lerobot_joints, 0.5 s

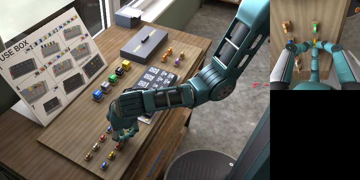R joints -42 11 90 -39 -93 -103, 404 197 38, 0 1 -100, -77 64 1, 6, tips 0 -13 152, 9 5 151, -9 5 151. Torso joints 750. Base. Camera 192 638 756, 25 -66 -71, -94 -35 -1
{"j1.pos": -41.7, "j2.pos": 10.8, "j3.pos": 89.7, "j4.pos": -39.2, "j5.pos": -92.8, "j6.pos": -103.0, "grip.pos": 4, "thumb_x.pos": 0.0, "thumb_y.pos": -12.8, "thumb_z.pos": 151.9, "index_x.pos": 9.1, "index_y.pos": 5.3, "index_z.pos": 151.5, "middle_x.pos": -9.0, "middle_y.pos": 5.2, "middle_z.pos": 151.4, "t1.pos": 750.3, "forward.pos": 0.0, "left.pos": 0.0, "turn_left.pos": 0.0}

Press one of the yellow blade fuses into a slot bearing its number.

{"j1.pos": -41.4, "j2.pos": 10.6, "j3.pos": 92.5, "j4.pos": -39.3, "j5.pos": -94.7, "j6.pos": -104.9, "grip.pos": 0, "thumb_x.pos": 0.0, "thumb_y.pos": -10.5, "thumb_z.pos": 151.0, "index_x.pos": 6.2, "index_y.pos": 3.3, "index_z.pos": 150.6, "middle_x.pos": -6.1, "middle_y.pos": 3.3, "middle_z.pos": 150.5, "t1.pos": 750.3, "forward.pos": -0.2, "left.pos": 0.0, "turn_left.pos": 0.0}
